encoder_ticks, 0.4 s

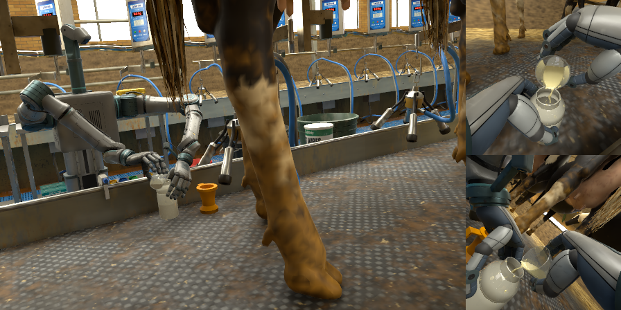R joints 113 3 40 100 -18 62 -63, 610 114 308, 62 22 -75, 62 45 64, 47, tips 15 14 122, 21 76 123, 4 76 123, -12 72 119, -27 72 108. L joints 85 61 69 95 -51 -20 13, 580 145 232, -10 -63 -77, -99 16 -1, 66, tips 15 -7 122, 21 -90 123, 4 -87 123, -12 -83 120, -28 -100 99. Torso joints 727. Camera 1968 -396 664, -84 51 -21, 53 84 -9
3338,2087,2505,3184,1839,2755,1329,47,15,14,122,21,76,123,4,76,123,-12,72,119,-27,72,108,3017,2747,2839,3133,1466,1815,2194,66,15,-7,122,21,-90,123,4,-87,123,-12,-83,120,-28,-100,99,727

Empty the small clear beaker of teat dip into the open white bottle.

3345,2068,2497,3185,1834,2783,1308,32,14,29,119,21,67,122,4,70,122,-12,71,119,-27,72,108,3016,2746,2838,3134,1465,1816,2194,52,15,-21,121,21,-84,124,4,-82,123,-12,-83,120,-28,-100,100,727
